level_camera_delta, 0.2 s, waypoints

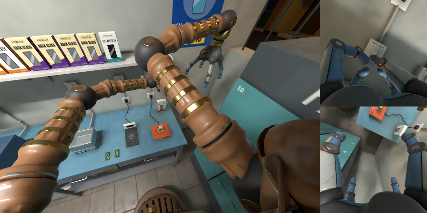R 283 365 640, -7 99 8, 11 -7 99, 195, tips 0 -110 179, 109 0 179, 0 109 179, -109 0 179. L -83 538 885, -9 43 90, -20 88 -44, 6, tips 0 -5 176, 27 0 137, 0 -31 140, -29 0 140. Camera 980, 0 72 69, 100 0 0

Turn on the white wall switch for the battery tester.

R500500500500500500500 L500500500500500500509t500506502i506501496m500497493r495500495
